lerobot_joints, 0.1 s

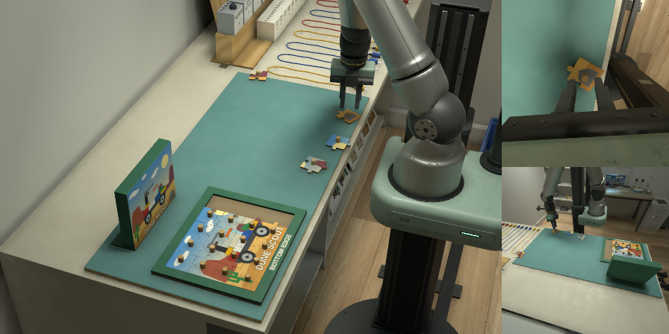R joints 104 34 -44 128 44 34 -11, -271 -243 59, 0 0 -100, -18 98 0, 27. Torso joints 515. Camera 1342 67 1115, -74 -27 -62, -34 94 -1
{"j1.pos": 104.5, "j2.pos": 34.2, "j3.pos": -43.9, "j4.pos": 127.7, "j5.pos": 43.7, "j6.pos": 34.2, "j7.pos": -11.5, "grip.pos": 25, "t1.pos": 515.4}

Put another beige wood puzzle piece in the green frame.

{"j1.pos": 105.7, "j2.pos": 35.0, "j3.pos": -42.5, "j4.pos": 127.6, "j5.pos": 44.9, "j6.pos": 33.4, "j7.pos": -12.7, "grip.pos": 25, "t1.pos": 515.4}
